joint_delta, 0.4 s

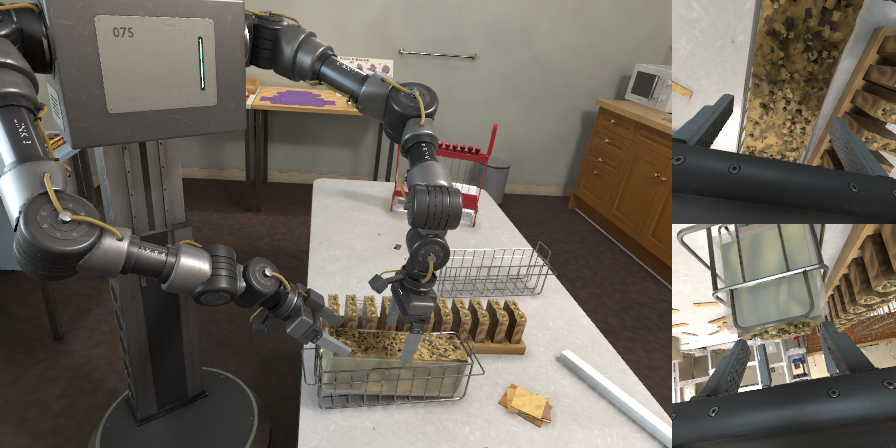R joints 54 2 -102 73 -7 -22 -112, 521 172 152, 38 70 -61, -88 48 0, 78. L joints 75 26 -110 61 -60 7 9, 579 280 142, -6 -11 -99, -88 47 0, 104. Torso joints 896. Base. Camera 1064 -299 750, -70 56 -44, 60 80 7

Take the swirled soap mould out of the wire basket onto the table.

R500505500509506499498488 L479486495467518503486500 B500500500
